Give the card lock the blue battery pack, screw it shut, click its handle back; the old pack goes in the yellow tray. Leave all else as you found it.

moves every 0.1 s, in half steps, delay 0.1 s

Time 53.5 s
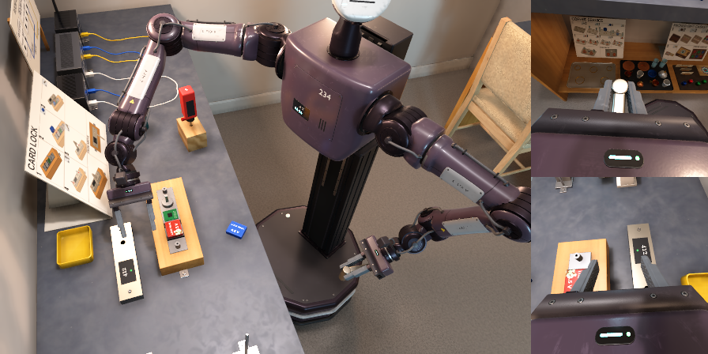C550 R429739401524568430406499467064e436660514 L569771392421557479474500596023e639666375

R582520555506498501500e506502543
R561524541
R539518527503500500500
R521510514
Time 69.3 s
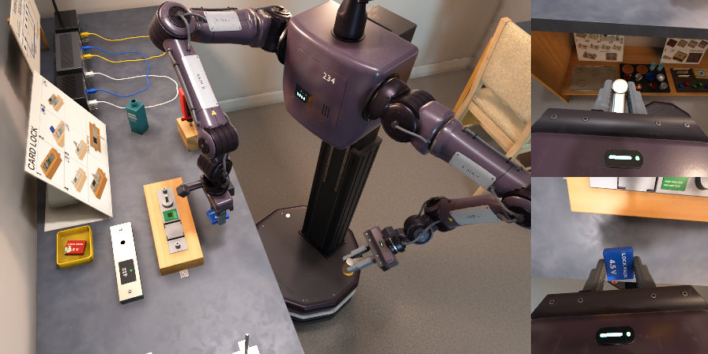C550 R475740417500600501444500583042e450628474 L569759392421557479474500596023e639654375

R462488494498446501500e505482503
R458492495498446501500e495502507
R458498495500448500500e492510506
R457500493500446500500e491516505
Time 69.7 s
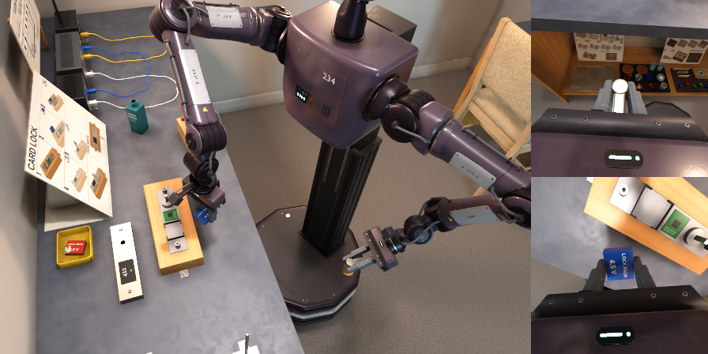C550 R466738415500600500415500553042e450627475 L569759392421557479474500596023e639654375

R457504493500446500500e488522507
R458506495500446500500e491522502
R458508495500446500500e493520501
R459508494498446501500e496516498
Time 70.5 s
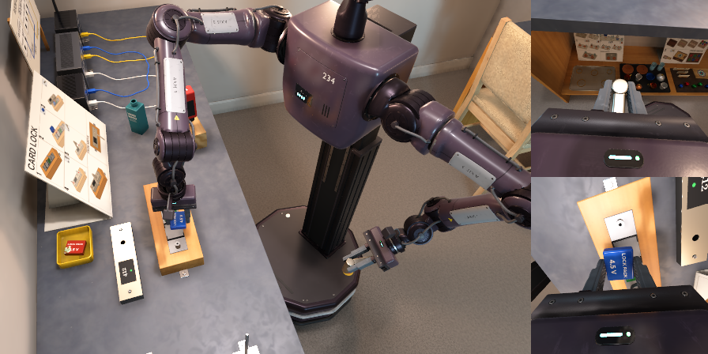C550 R449742412500600501402500480042e447634476 L569759392421557479474500596023e639654375

R488532501e500530490
R497530502498496501500
R501518502
hold
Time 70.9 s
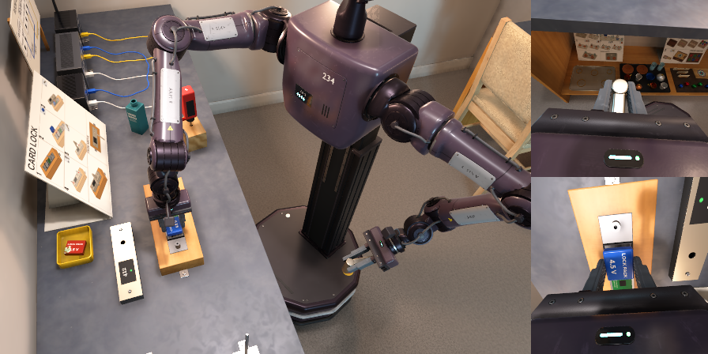C550 R446749411500600500406500467042e446639475 L569759392421557479474500596023e639654375

hold
hold
R499498506499500498500
R498500507
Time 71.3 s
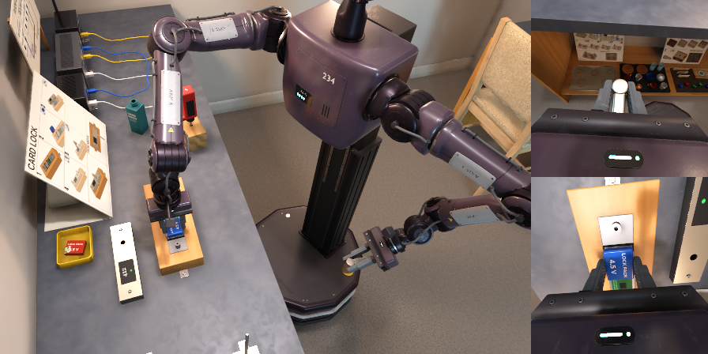C550 R446750411500600500406500467042e446640475 L569759392421557479474500596023e639654375

R498502507
R499504506
R500504503
R501504502
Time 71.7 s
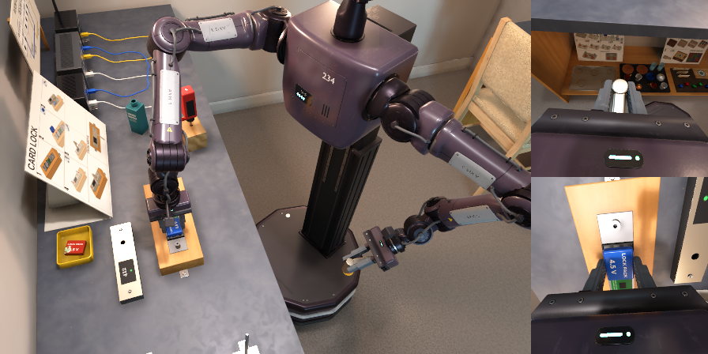C550 R445751412500600500406500467042e446640475 L569759392421557479474500596023e639654375

R501504502
R502508503e499516498
R500506503500500500500e499518498
R500506503e499518498
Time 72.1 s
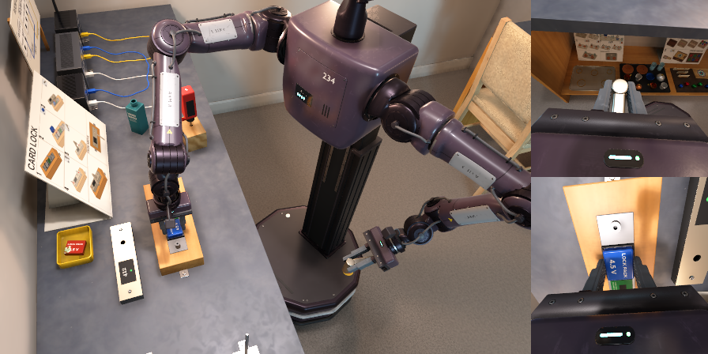C550 R446752412500600500406500467042e446643475 L569759392421557479474500596023e639654375

hold
hold
R501502504500500500512
hold
hold
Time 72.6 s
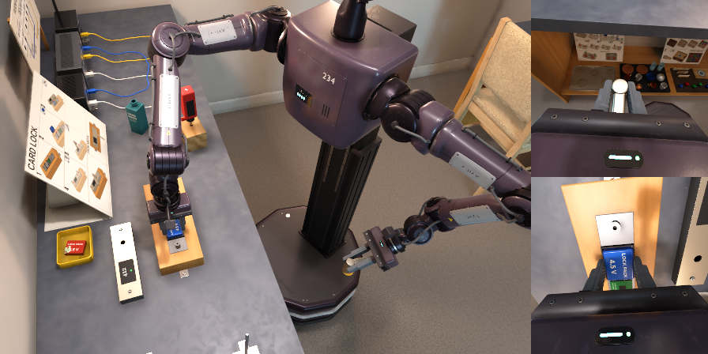C550 R446752411500600500406500467042e446644475 L569759392421557479474500596023e639654375

hold
hold
hold
R501472502
R496448498496500498520
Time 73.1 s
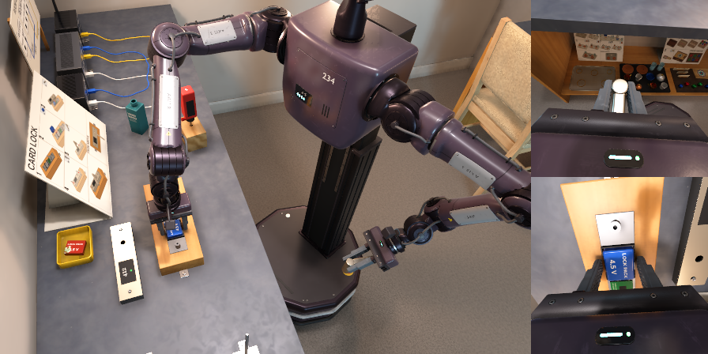C550 R446753412500600500406500467054e445644475 L569759392421557479474500596023e639654375

R476446489485500494500
R454460477471500489518
R435480462458500485500
R423498457450500481500
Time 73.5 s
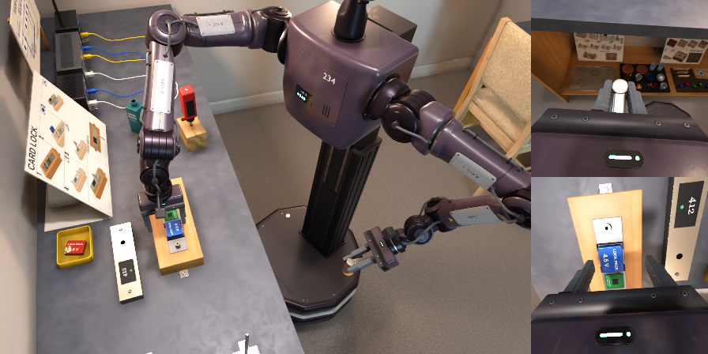C550 R439742407506599485406500467086e441641487 L569759392421557479474500596023e639654375

R420508456445500479500
R423514457444500481500
R433530461445500482500
R444542468449500484500
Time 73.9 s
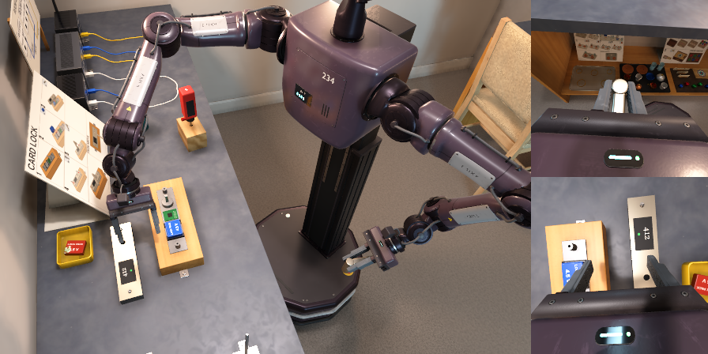C550 R422745397520583448406501466086e437655497 L569759392421557479474500596023e639654375

R460540478459500487500
R474530487471502492500
R489514493485502497500
hold
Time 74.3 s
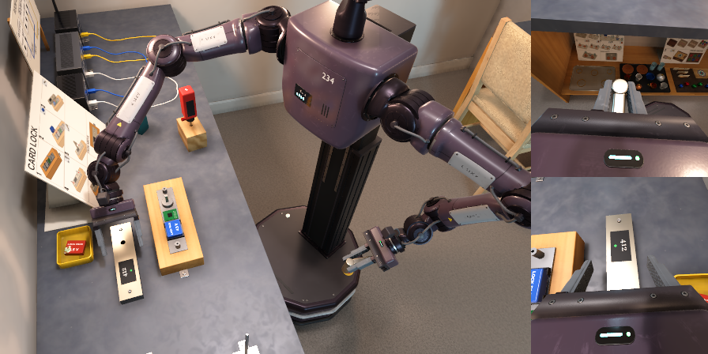C550 R414753392526565429406500467086e439668496 L569759392421557479474500596023e639654375

R501498502
hold
hold
hold
R505514496500500500492
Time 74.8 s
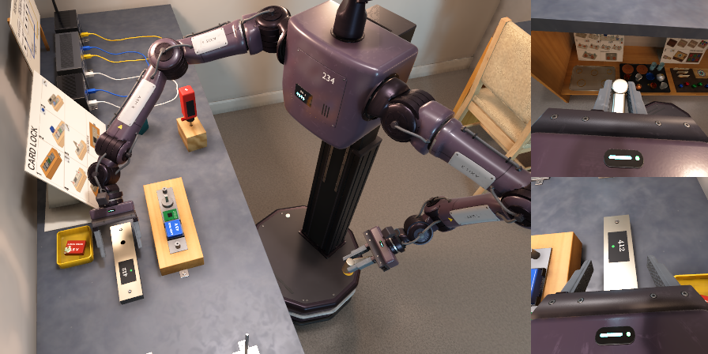C550 R414753392526565428406500467086e439668497 L569759392421557479474500596023e639654375

R508528491499498498490
R510536490
R505534493
R503526498
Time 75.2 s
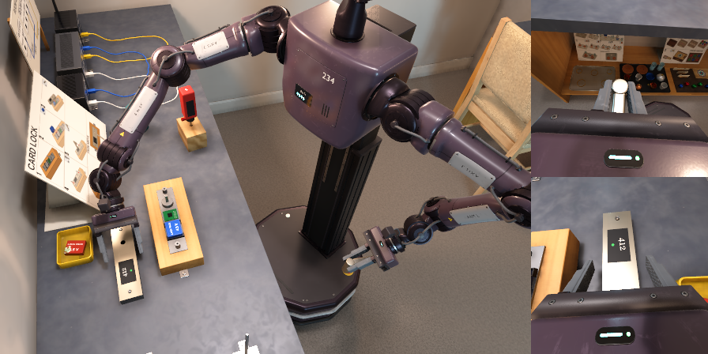C550 R415759390527564428406501466076e442673491 L569759392421557479474500596023e639654375

R503516500
R501506502
hold
hold
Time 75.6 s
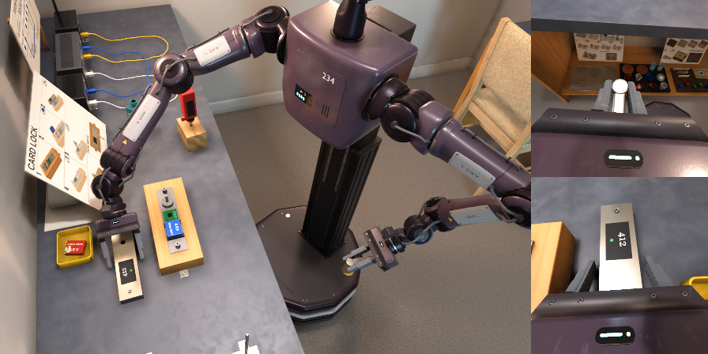C550 R415762389527564428406501466076e444675490 L569759392421557479474500596023e639654375

R500498503500502500460
R500498503500500500460
R502498503500500500460
R502498503
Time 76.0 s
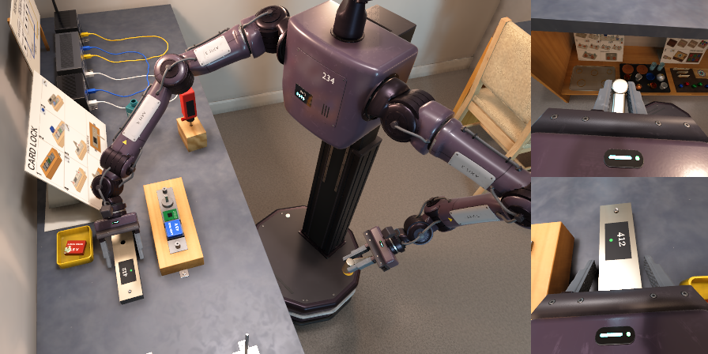C550 R415762389527564428406501466076e443675490 L569759392421557479474500596023e639654375

hold
R500498503498500501460
R501498502498500501490
R501498502500500500490
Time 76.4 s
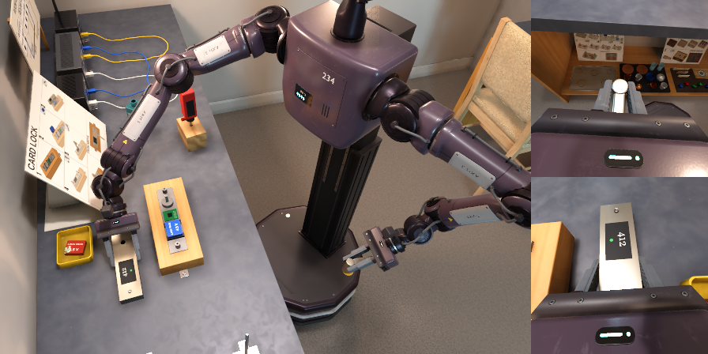C550 R415762389526564428406501466058e443675490 L569759392421557479474500596023e639654375

R501498502500500500490
hold
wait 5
R501480504
R502458506
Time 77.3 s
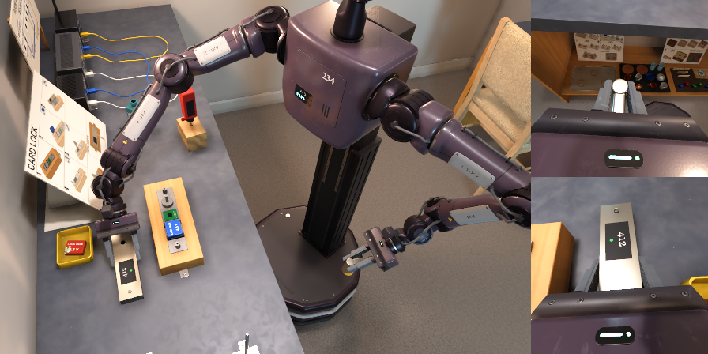C550 R415761390526564428406501466058e443674491 L569759391421557479474500596023e639654375

R506430511
R519414524
R540412547
R561424571
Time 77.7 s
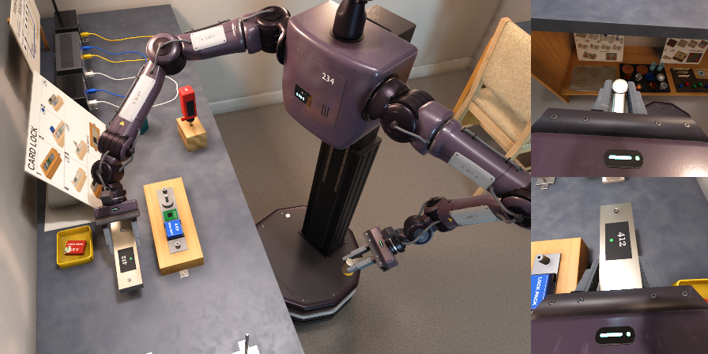C550 R420745395525565428406500467058e437662505 L569759391421557479474500596023e639654375

R574446587
R580466592
R579480591
R570486580
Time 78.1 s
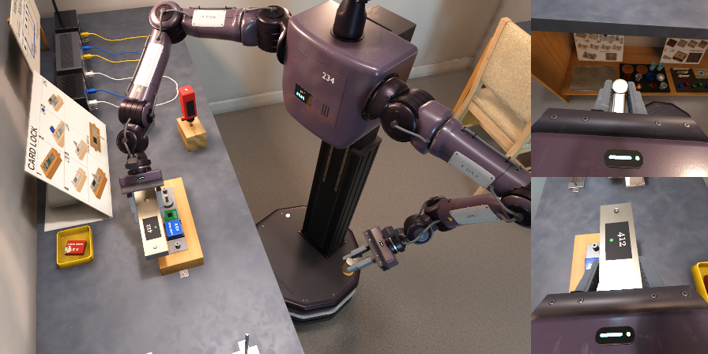C550 R434737411525564428406500467058e437657524 L569759392421557479474500596023e639654375

R546506553
R521526524e502504506
R506538508
R501534502
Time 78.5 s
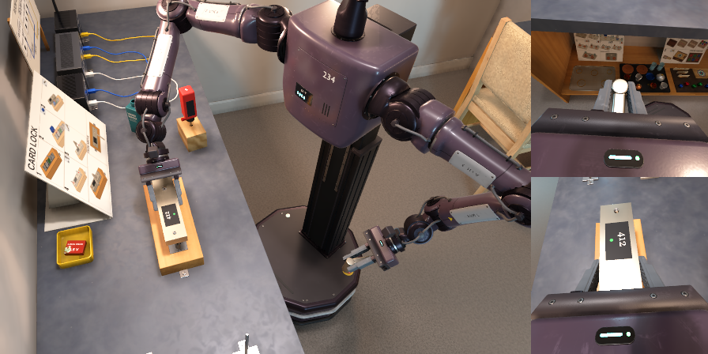C550 R442741421526564428406500466058e440656535 L569759392421557479474500596023e639654375

R500520503500502500500
hold
hold
hold
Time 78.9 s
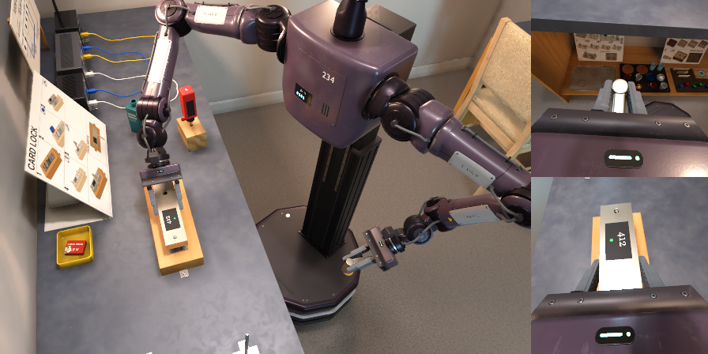C550 R442744421525564428406500467058e439657534 L569759392421557479474500596023e639654375

R501498502
hold
R503498500
hold
hold
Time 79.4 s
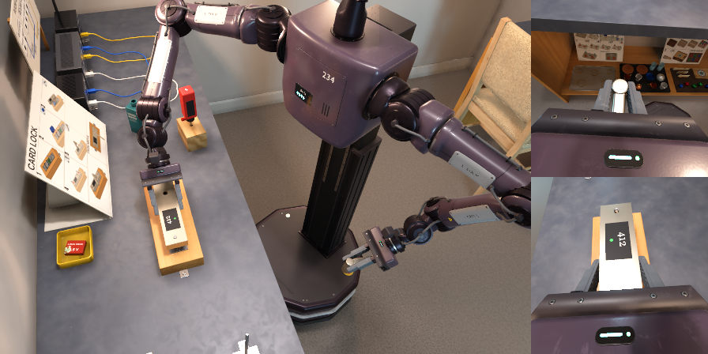C550 R442744421525564428406500467058e439657534 L569759392421557479474500596023e639654375

R501498502
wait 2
R502504503
R504510505
R504514505
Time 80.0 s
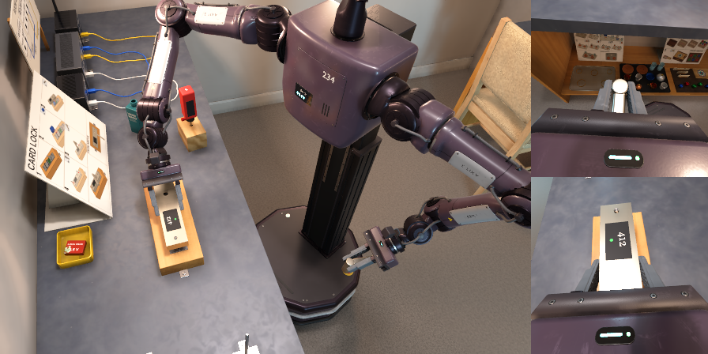C550 R443745421526564428406500467058e439658534 L569759392421557479474500596023e639654375

R501516502498498501500
R500514500
R501510502
R502506503
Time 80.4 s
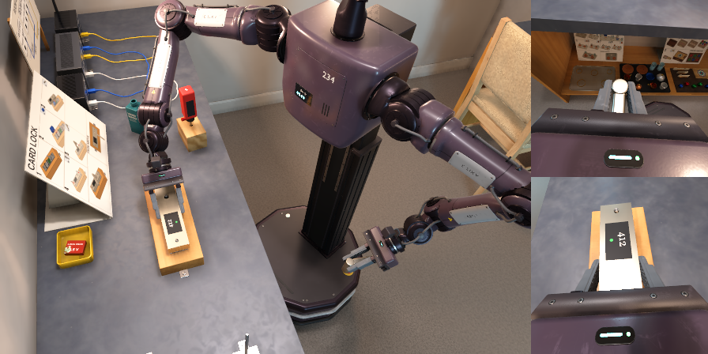C550 R443749421526564428406500466058e439660532 L569759392421557479474500596023e639654375

R500502503
R500500500
R502498496
R504498499
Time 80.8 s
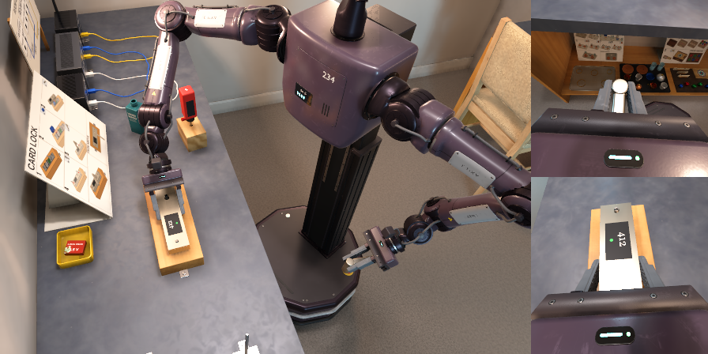C550 R443750420526564428406500466058e439660532 L569759392421557479474500596023e639654375

R504498505
R501498507
R499498508499500498500
R498498507
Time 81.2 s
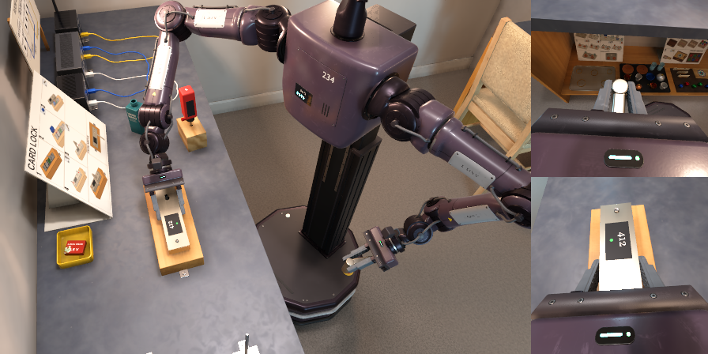C550 R443750421526564428406500467058e439660532 L569759392421557479474500596023e639654375

R496498501
R498498497
R499498496
R503498498
